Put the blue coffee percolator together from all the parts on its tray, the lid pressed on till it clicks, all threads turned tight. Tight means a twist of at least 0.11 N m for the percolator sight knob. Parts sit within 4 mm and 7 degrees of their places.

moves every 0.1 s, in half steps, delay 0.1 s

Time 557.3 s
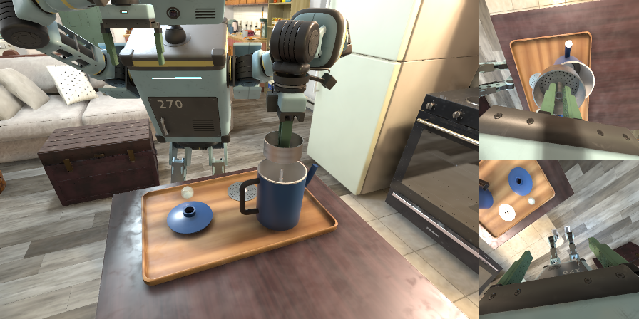C531 R436529421500600499400500500110e366506428 L526568374500600501502501400015e565519440

L501518483500482500500
L502508496500492500500
L500502500
hold
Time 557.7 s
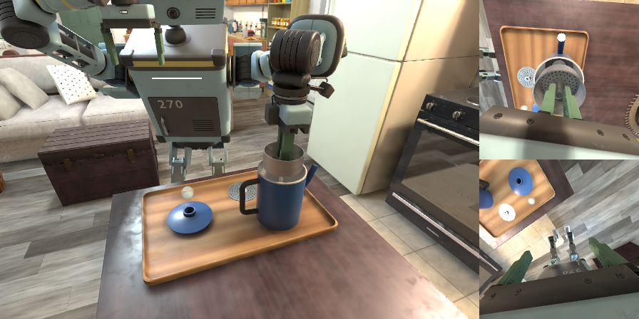C531 R436529421500600499400500500110e366506428 L526571368500600501516501401015e561520437

hold
L501506501
L500510503
L499512501
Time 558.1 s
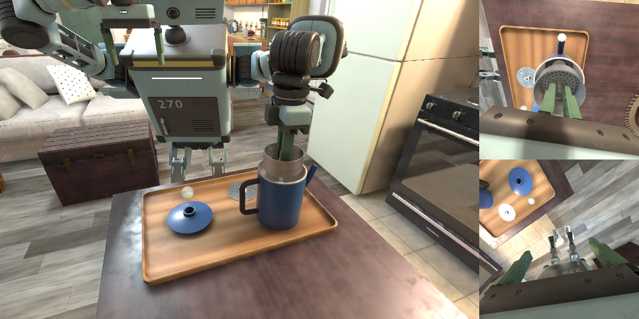C531 R436529421500600499400500500110e366506428 L526572369500600501516501401015e562521437

L500514500
L500524500
L500534500
L500540500
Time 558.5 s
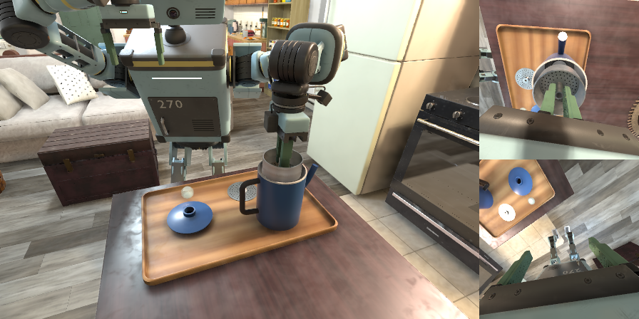C531 R436529421500600499400500500110e366506428 L526577369500600501516501401015e562523436

L500542500
L500540500
L500540500
L500530500
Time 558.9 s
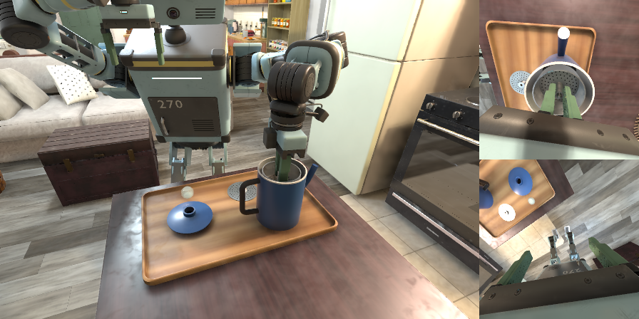C531 R436529421500600499400500500110e366506428 L526586369500600501516501401015e563527436

L500522500
L500510500
hold
hold
